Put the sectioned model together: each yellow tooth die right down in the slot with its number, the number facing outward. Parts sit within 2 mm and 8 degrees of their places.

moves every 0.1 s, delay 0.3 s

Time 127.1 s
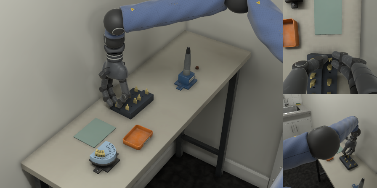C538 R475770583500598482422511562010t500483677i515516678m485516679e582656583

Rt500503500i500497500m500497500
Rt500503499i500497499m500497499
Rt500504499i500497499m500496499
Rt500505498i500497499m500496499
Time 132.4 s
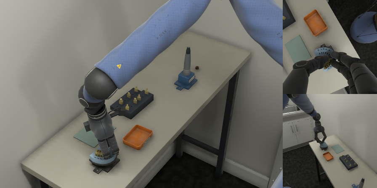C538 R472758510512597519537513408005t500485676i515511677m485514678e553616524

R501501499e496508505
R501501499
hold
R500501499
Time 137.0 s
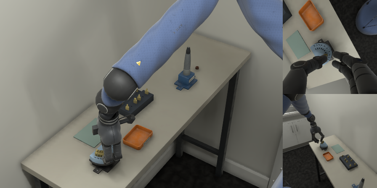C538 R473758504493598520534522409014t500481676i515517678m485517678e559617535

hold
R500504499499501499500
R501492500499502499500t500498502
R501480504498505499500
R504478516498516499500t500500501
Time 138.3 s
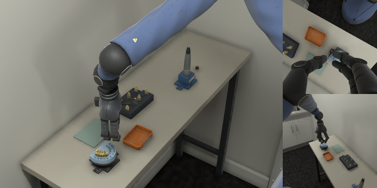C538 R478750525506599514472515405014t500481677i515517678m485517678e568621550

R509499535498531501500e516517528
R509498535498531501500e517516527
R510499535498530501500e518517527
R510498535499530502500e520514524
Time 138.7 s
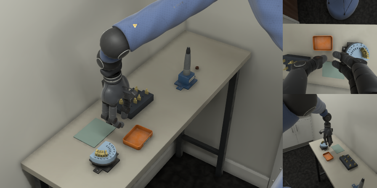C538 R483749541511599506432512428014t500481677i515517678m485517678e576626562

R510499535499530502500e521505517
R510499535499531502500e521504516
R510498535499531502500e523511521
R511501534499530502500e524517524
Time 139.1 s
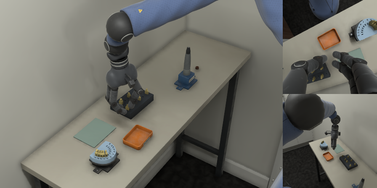C538 R488750557509600498406508466014t500481677i515517678m485517678e586631571

R511503535500530503500e524518524
R510504534500531503500e524519523
R510508533500531503500e522521521
R509514530501530502500
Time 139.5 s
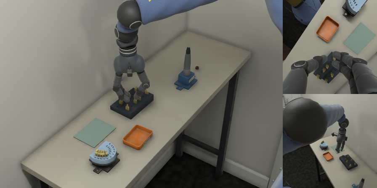C538 R492750573504600493401505512014t500481677i515517678m485517678e597636581

R507518524501528502500
R504521514501522502500
R503519506501515502500
R501511500501508501500
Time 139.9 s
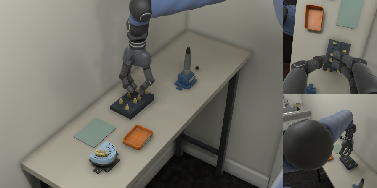C538 R497756587498600493417502555014t500481677i515517678m485517678e607645589

hold
hold
hold
R500499499
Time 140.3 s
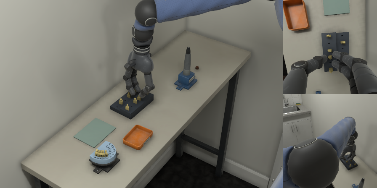C538 R498762590495600495429500570014t500481677i515517678m485517678e609650592

hold
R500501499
R500506498
R500508498e497505501
R499508498
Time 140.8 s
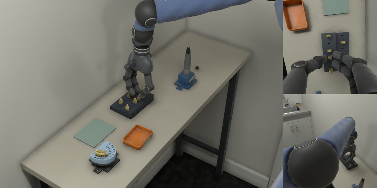C538 R497762590495600495429499570014t500481677i515517678m485517678e609650592

R499505498
R500504499
R501503499
hold
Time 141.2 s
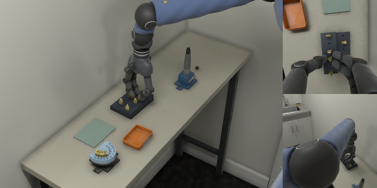C538 R497766590495600495429500570014t500481677i515517678m485517678e608652593

R500500499
Rt500504500i500496500m500496500
Rt500503499i500498499m500498499
Rt500504499i500497499m500496499
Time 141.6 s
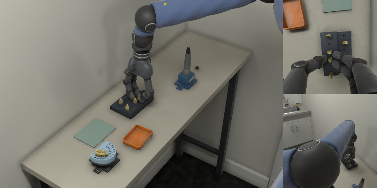C538 R497768590495600495429499570014t500481677i515517678m485517678e608652593

Rt500504499i500497499m500496499
hold
hold
Rm500495499
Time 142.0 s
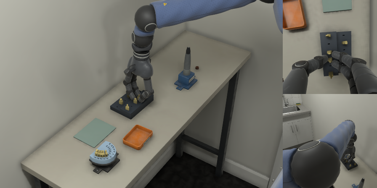C538 R497768590495600495429499570009t500484676i515514677m485516678e608652593

hold
Rm500496499
R500498498
R500497498
R500495498
R500494498t500502499
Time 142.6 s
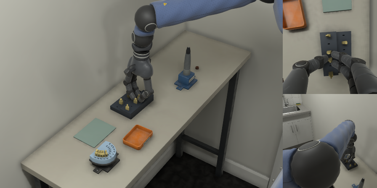C538 R497768590495600495429499570008t500484677i515513677m485515678e608652593

hold
hold
hold
R500496499
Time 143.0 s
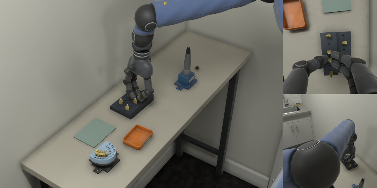C538 R497767590494600495429499570007t500484677i515513677m485515679e608652593

R500492499
R500485499
R500479498500498500500
R499473494500490500500e498483492
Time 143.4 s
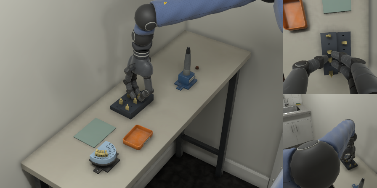C538 R497766590495600495429499570007t500484676i515513677m485515679e608651593

R497471490500480500500
R495474482500473500500
R493481476500470499500
R491487472500469499500e482484485
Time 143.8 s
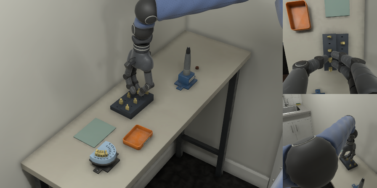C538 R497757589495600494422499562007t500484676i515512677m485515679e608644590

R491491470499469499500e481485484
R491493468499469500500t500503499m500496498e481487484
R491496468499469500500m500495498e480489484
R491497468500469499500
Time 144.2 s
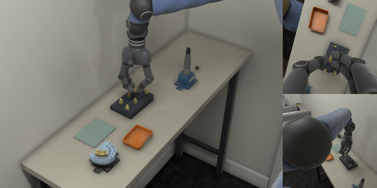C538 R494749579498600492402500521007t500484676i515512677m485515679e602636583

R491497468500469499500
R491498468499469500500
R491499469499470500500e479489480
R491499468500470500500
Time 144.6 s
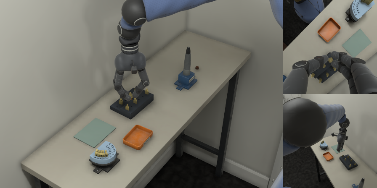C538 R490748565503600492403501474007t500484676i515512677m485515678e593630575

R491499468500469499500
R491499467500469499500
R491499468500469500500
R491499468500469500500e480488473
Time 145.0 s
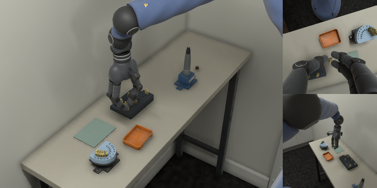C538 R486748552507600493425501433007t500484676i515512677m485515678e584624566

R491499468500469500500e479487470
R491499468500470499500
R491500468500470499500
R491501468500469500500
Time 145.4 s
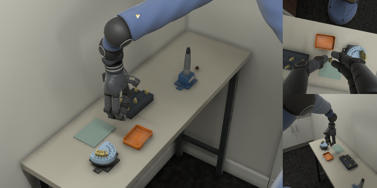C538 R481748539510599497464501407007t500484676i515512677m485515678e575618554

R492502468500469500500e484490471
R492504468501469500500
R491506469501470500500
R493512474500471500500
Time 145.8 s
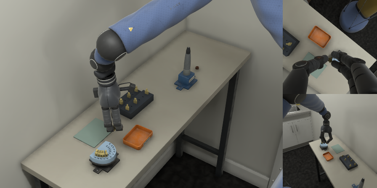C538 R477749525511599502511501401007t500484676i515512677m485515678e567613541

R495516481500475500500
R498517489500485500500e489504491
R499514495
R500507499500500501500m500496499
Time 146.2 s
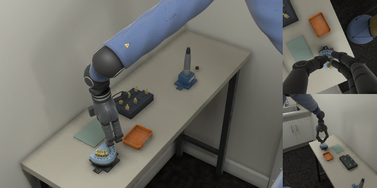C538 R474753514510599508553502415007t500484676i515512677m485515678e561612530

Rt500502499
hold
R501499499
hold
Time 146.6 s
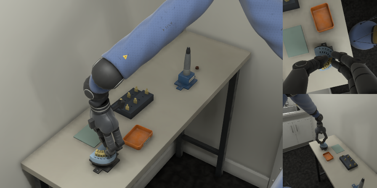C538 R473758512509599509560502420007t500484676i515512677m485515678e559613530

R500500498500499500500
R499501497500498500500
R499502497
hold
